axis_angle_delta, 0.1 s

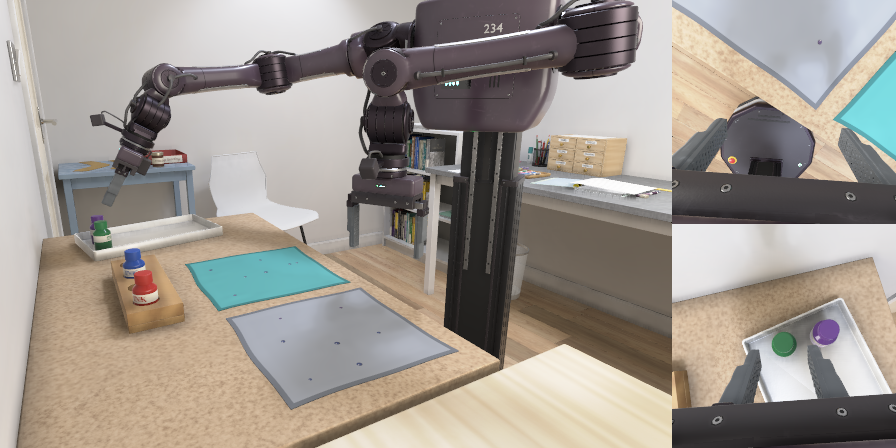R 531 -678 123, 39 -30 -87, -61 -79 0, 45. L 441 -53 92, 0 0 -100, 0 -100 0, 110. Base. Camera 1130 250 335, -83 -49 -27, -50 86 0

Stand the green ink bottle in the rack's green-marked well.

right position: 1.1 -0.8 -1.9
left position: 0.0 0.0 0.0; rotation: -0.38 -0.92 -0.02 0.1
base: 0.0 0.0 0.0
